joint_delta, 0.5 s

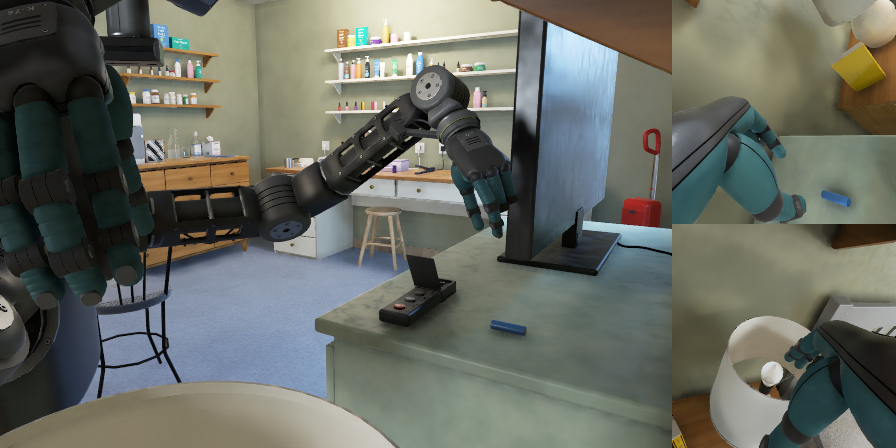R joints 46 136 24 140 -47 114 -50, 189 -321 245, 26 0 -97, 1 -100 0, 96, tips 15 -12 123, 21 106 124, 4 106 125, -13 107 122. L joints 85 16 -46 68 88 -90 -51, 617 24 160, 25 -7 -96, 10 99 -5, 30, tips 15 -16 124, 15 -77 125, 7 -44 74, -10 -40 66. Torso joints 372. Camera 237 -620 308, 23 95 -20, 97 -24 -1

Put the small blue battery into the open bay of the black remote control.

L469489518442538483220501t499500500i500500500m500500500r500500501
